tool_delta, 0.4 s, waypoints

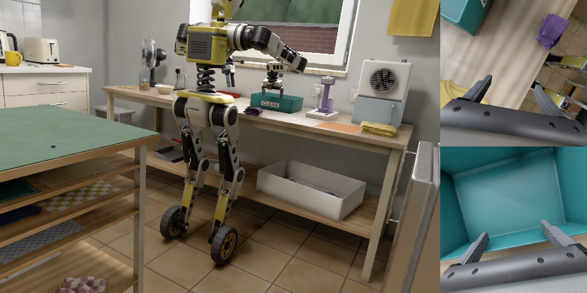R 357 267 2109, 16 96 23, 84 -1 -54, 108. L 84 200 2069, 20 97 -13, -31 -6 -95, 88. Base. Camera 1121, 2 28 96, 100 -8 0

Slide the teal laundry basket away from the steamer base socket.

R463500491500490500500
